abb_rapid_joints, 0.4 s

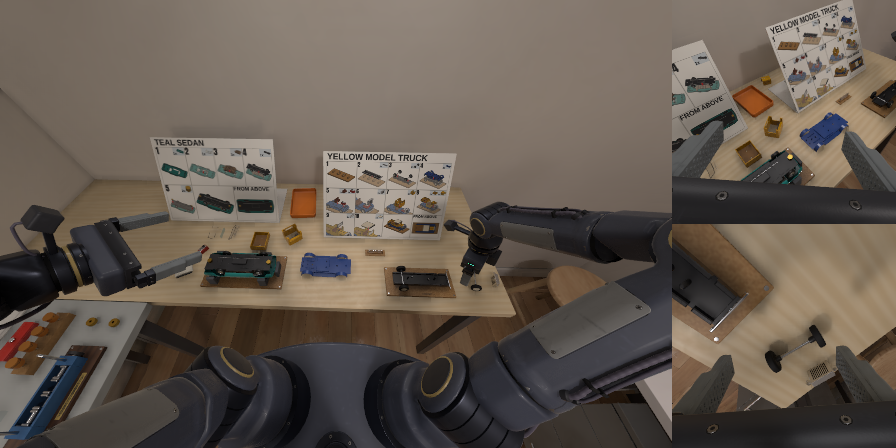R joints 35 22 20 113 -55 51 -30, 386 -393 878, -2 -23 -97, 78 -62 14, 94. L joints 51 -27 -7 123 50 82 60, 291 304 1144, 71 -55 -44, -66 -74 -13, 110. Torso joints 489. Base. Camera 47 2 1497, 63 2 -78, 3 -100 0
T_ROB_R: MoveAbsJ [35.4,22.2,20.1,112.7,-54.9,51.2,-30.1], vmax, fine, tool0;
T_ROB_R: g_MoveTo 94.4;
T_ROB_L: MoveAbsJ [51.5,-27.0,-7.1,122.8,50.0,82.0,60.1], vmax, fine, tool0;
T_ROB_L: g_MoveTo 110.0;
Set_torso [488.8];
Set_base [0.0,0.0,0.0];

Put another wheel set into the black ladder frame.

T_ROB_R: MoveAbsJ [37.9,26.8,21.2,109.4,-62.4,55.6,-51.6], vmax, fine, tool0;
Set_base [-0.1,0.0,0.0];
